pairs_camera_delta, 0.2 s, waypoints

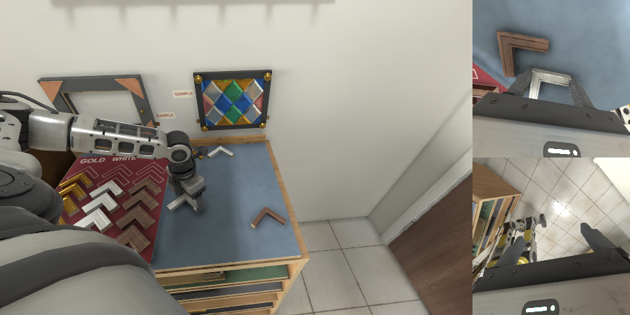R 440 209 48, 0 73 68, 82 39 -42, 110. L -138 129 616, 0 74 68, 72 47 -51, 71. Base. Head 35 43. Camera 545, 0 -73 -68

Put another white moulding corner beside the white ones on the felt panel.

L: position x=-5 y=-17 z=-13 rotation rx=+0.1 ry=+0.0 rz=+0.0 grip=-10 | base forward=+0 left=+0 turn_left=+0.0
